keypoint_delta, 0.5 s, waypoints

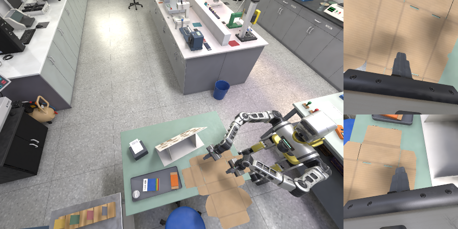R 246 1134 347, -58 79 -20, -53 -17 83, 0. L 403 1138 244, -32 94 -12, -31 1 95, 0. Base. Camera 1241, -1 83 55, 100 1 0

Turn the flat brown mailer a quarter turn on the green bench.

R475510486483486493488492506 L500500500500501499500501499 B500500500
